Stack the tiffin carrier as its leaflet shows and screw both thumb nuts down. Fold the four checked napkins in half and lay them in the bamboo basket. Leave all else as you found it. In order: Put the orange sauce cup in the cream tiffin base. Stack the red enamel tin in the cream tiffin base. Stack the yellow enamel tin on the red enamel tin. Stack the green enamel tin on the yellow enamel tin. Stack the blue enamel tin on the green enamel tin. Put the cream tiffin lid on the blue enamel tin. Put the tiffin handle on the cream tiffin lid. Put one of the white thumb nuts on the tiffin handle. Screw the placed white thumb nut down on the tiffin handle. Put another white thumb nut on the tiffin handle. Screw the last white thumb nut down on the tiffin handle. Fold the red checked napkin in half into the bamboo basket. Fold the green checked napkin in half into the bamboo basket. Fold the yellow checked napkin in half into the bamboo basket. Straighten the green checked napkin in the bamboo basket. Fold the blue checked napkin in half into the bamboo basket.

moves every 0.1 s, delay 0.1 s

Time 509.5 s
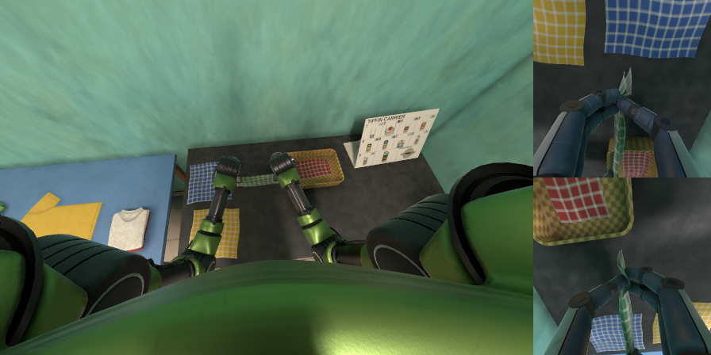C564 R516699348500600501508501400000t500499643i512512645m488512646e556654254 L467698343500600500492500600000t500502643i512489645m488489646e447654243

R504490463 L504491462
R503491464 L504491463
R503492467500499500500 L504492466
R503493470 L503493469499499500500
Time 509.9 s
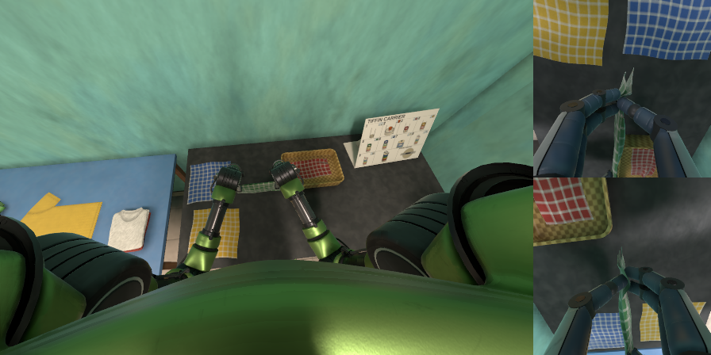C564 R517696336500600500509500400000t500499643i512512645m488512646e561654245 L469696332500600500491500600000t500502643i512489645m488489646e444654233

R503494474500499500500 L503494474
R502495478 L502494478
R501495483 L502495483
R501496488 L501497487
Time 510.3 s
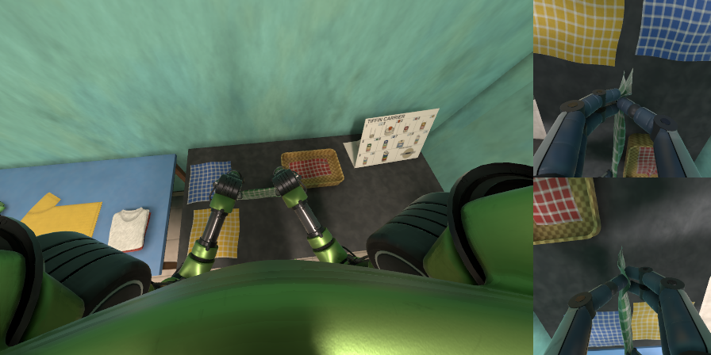C564 R518694329500600500510500401000t500499643i512512645m488512646e565653240 L469694324500600500490500599000t500502643i512489645m488489646e442653227

R501498492 L501498491
hold
hold
hold
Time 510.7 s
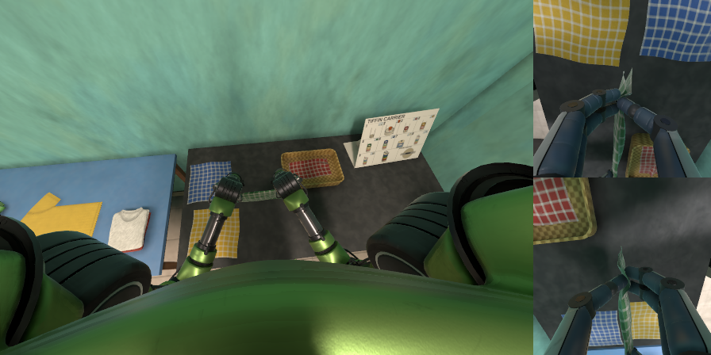C564 R518694327500600500510500401000t500499643i512512645m488512646e566653239 L470693322500600500490500599000t500502643i512489645m488489646e441653226

hold
hold
B500498500
B500491500
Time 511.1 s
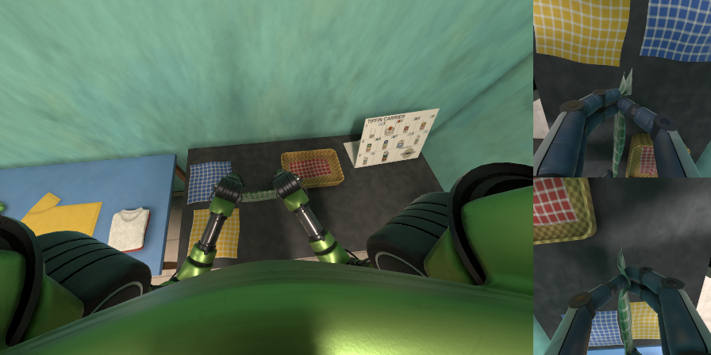C564 R518694327500600500510500401000t500499643i512512645m488512646e567653239 L470693322500600499490501599000t500502643i512489645m488489646e441653226

B500481500
B500470500
B500460499
R505500500 B500452499
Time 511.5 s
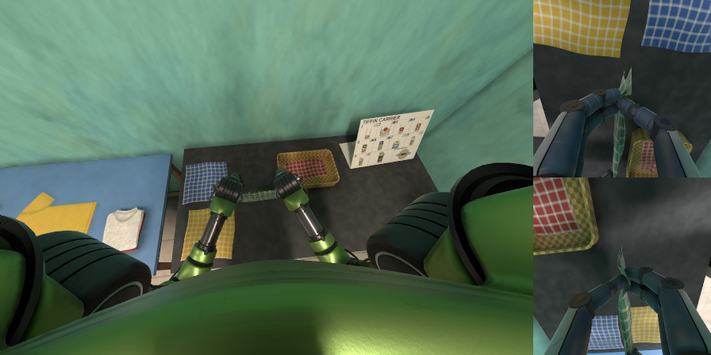C564 R519693327501600500510500401000t500499643i512512645m488512646e568653238 L471693322501600499490501599000t500502643i512489645m488489646e443653226

B500446499
B500441499
B501438499
B501437499
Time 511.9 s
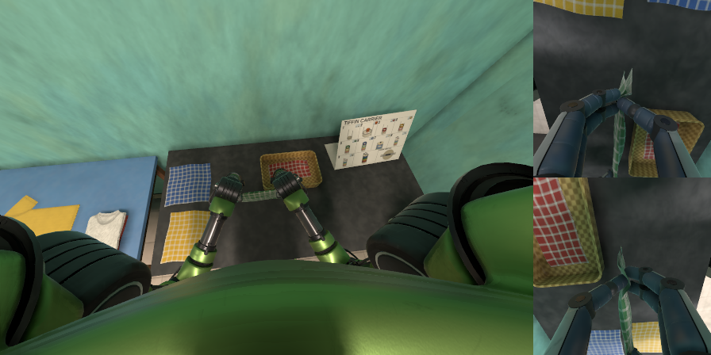C564 R518694327500600500510500401000t500499643i512512645m488512646e566653239 L470693322500600499490501599000t500502643i512489645m488489646e441653226

B500438499
B500441499
B500445499
B500451499
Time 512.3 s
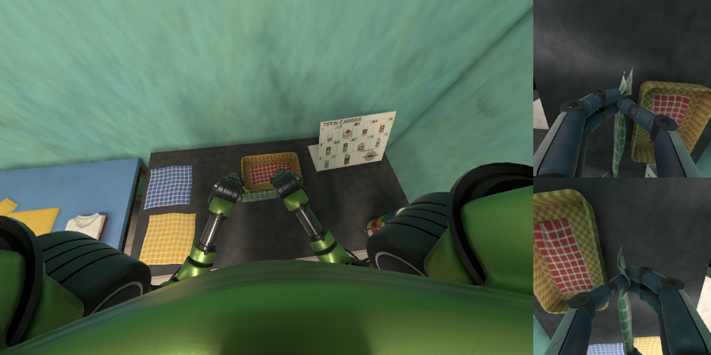C564 R517694327500600500510500401000t500499643i512512645m488512646e565653238 L469693322500600499490501599000t500502643i512489645m488489646e440653225

B500458499
B500467499
B500477499
B500488500
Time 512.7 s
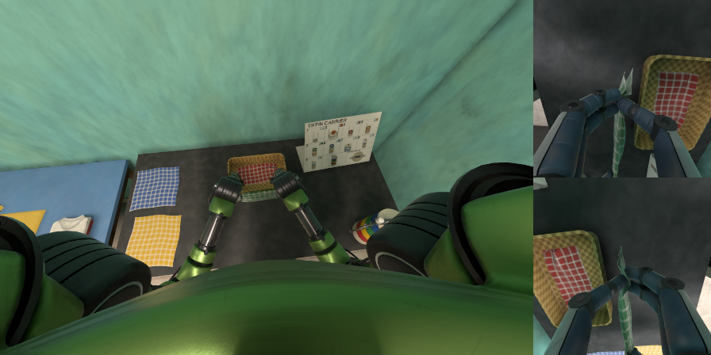C564 R517694327500600500510500401000t500499643i512512645m488512646e564653239 L468693322500600499490501599000t500502643i512489645m488489646e439653225

L497500499
hold
hold
hold
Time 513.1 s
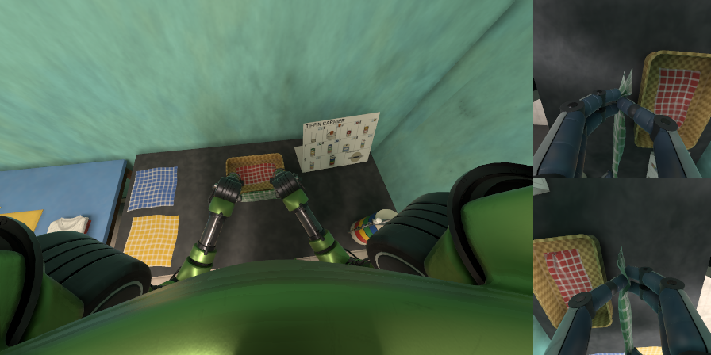C564 R518693327500600500510500401000t500499643i512512645m488512646e567653239 L470694322500600499490501599000t500502643i512489645m488489646e442653226

hold
hold
hold
hold
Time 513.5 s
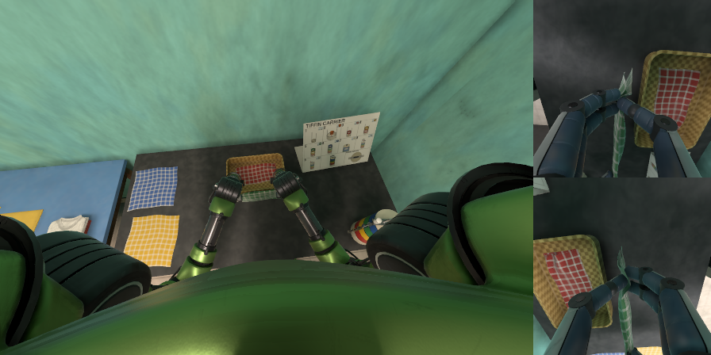C564 R518694327500600500510500401000t500499643i512512645m488512646e566653239 L469693322500600499490501599000t500502643i512489645m488489646e440653226

hold
hold
hold
hold
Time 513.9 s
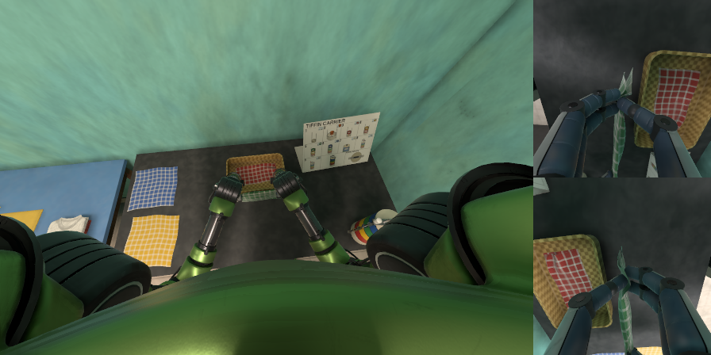C564 R518694327500600500510500401000t500499643i512512645m488512646e566653239 L470693322500600499490501599000t500502643i512489645m488489646e441653226

hold
R500501501 L500501501
R499502503 L499502503
R498504506 L498504506
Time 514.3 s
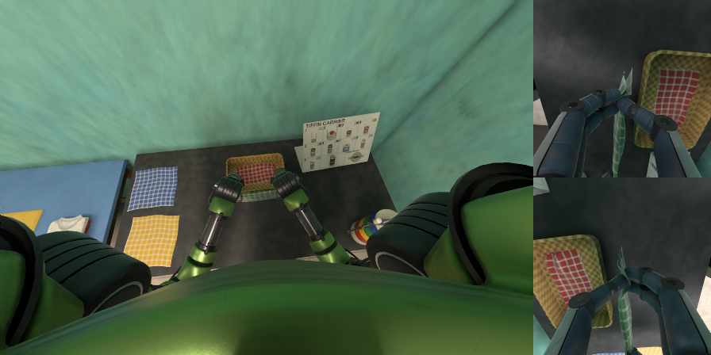C564 R518694328500600500510500401000t500499643i512512645m488512646e566653239 L470694323500600499490501599000t500502643i512489645m488489646e441653226

R498505509 L498505509
R497507512 L497507512
R497508515 L497508515
R496510518 L496511517
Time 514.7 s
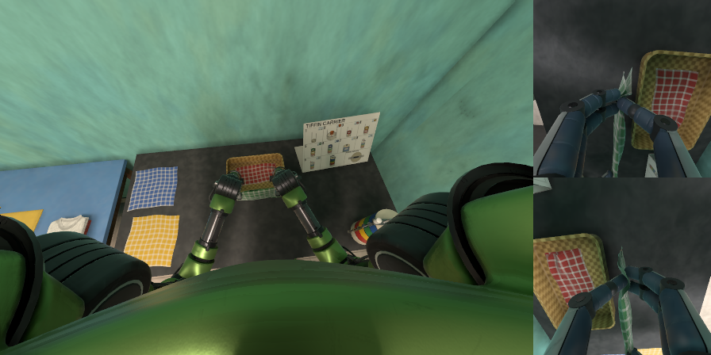C564 R517696331500600500510500401000t500499643i512512645m488512646e564653242 L469696326500600499490501599000t500502643i512489645m488489646e442654229

R496512520 L495512519501499500500
R495513521500499500500 L495513521
R495514521 L495514521
R496515521 L496515521
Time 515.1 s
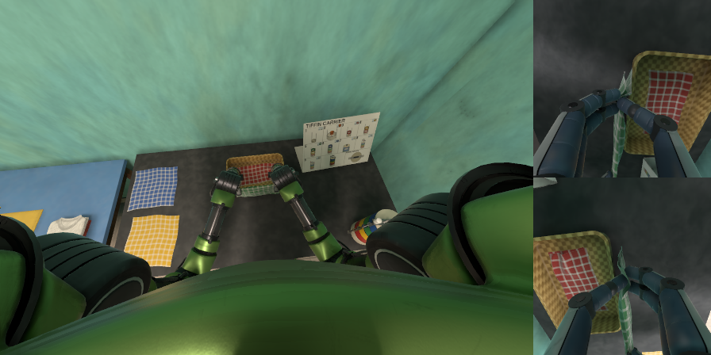C564 R515700338500600499511499401000t500499643i512512645m488512646e560654247 L467700333500600500489500599000t500502643i512489645m488489646e445654233

R497515521 L497516521
R497516520 L497516521
R497516520 L497516520
R497517520 L498516520
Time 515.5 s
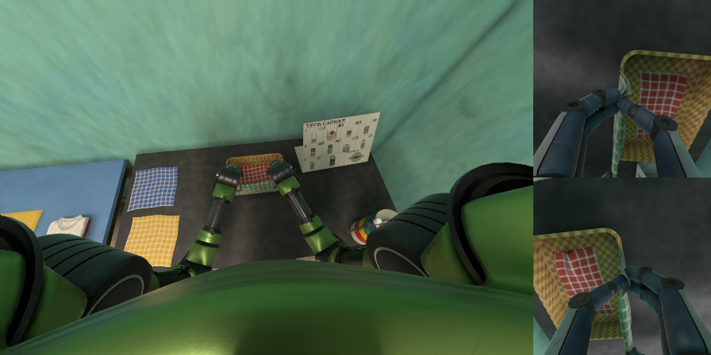C564 R514706345500600499511499401000t500499643i512512645m488512646e557654252 L466706340500600500489500599000t500502643i512489645m488489646e446654239

R498517520 L498517519
R498517520 L498517520
R498517520 L497517519
R498517520 L498517520
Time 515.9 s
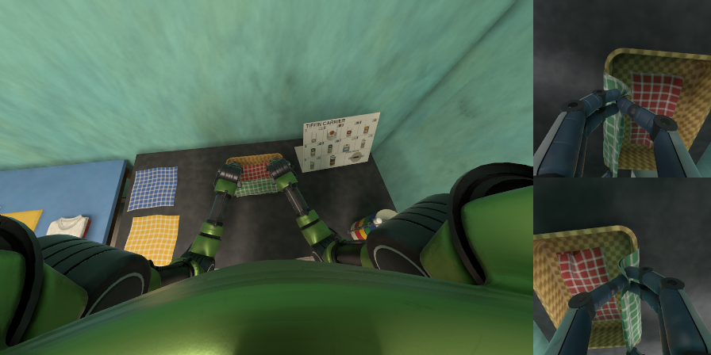C564 R513712352500600499511499401000t500499643i512512645m488512646e554654258 L465712347500600500489500599000t500502643i512489645m488489646e448654245

R498517520 L498517519
R498517519 L498517520
R498517520 L498517520
R498517519 L498517520
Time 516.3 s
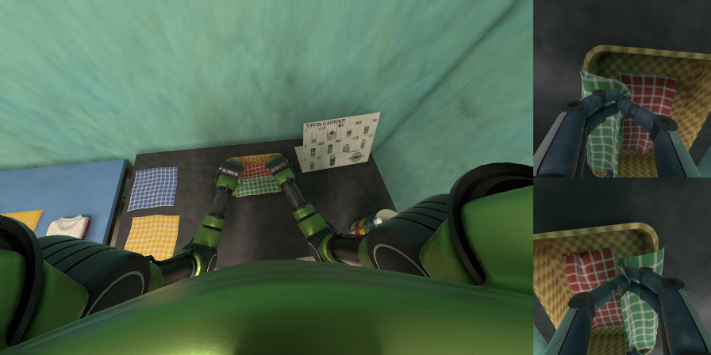C564 R513718359500600499511499401000t500499643i512512645m488512646e551654264 L464718354500600500489500599000t500502643i512489645m488489646e449654252

R498517520 L498517520
R498517520 L498517520
R498517520 L498517520
R498516521 L497516520
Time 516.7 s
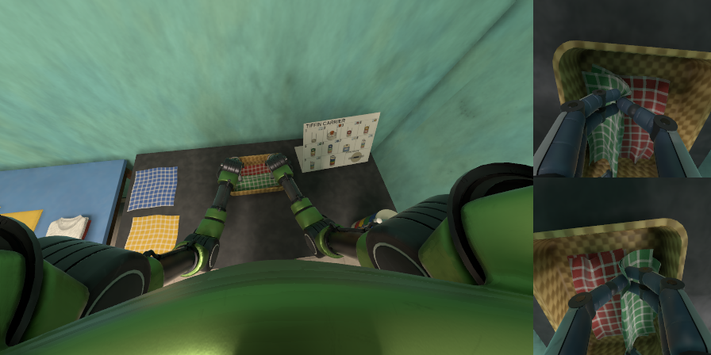C564 R512724366500600499511499401000t500499643i512512645m488512646e549652271 L464724360500600500489500599000t500502643i512489645m488489646e450653259

R498515521 L497515520
R498514521 L497514521
R498513522 L498513522
R498511521 L498511521
